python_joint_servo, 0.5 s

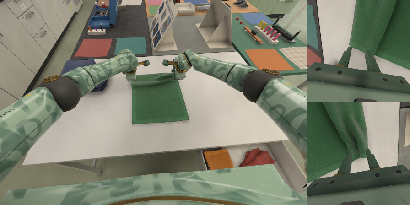R joints 71 21 -84 55 -136 56 -65, 671 -177 880, 48 10 -87, 87 0 49, 39. L joints 73 1 -87 39 69 -64 -25, 673 67 888, 48 0 -88, -88 2 -48, 39. Torso joints 386. Base. Head -5 56. Camera 121 -7 1411, 56 -5 -83, -9 -100 0
right.servo_j([1.235, 0.375, -1.470, 0.953, -2.381, 0.975, -1.127])
right.gripper.move(0.039)
left.servo_j([1.280, 0.025, -1.513, 0.687, 1.213, -1.115, -0.434])
left.gripper.move(0.039)
torso.move(0.386)
base.move(0.000, 0.000, 0.000)
head.move(-0.087, 0.977)

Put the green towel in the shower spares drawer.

right.servo_j([1.336, 0.448, -1.504, 1.112, -2.311, 1.196, -1.173])
right.gripper.move(0.044)
left.servo_j([1.350, 0.115, -1.480, 0.894, 1.394, -1.374, -0.334])
left.gripper.move(0.044)
torso.move(0.388)
head.move(-0.089, 0.977)
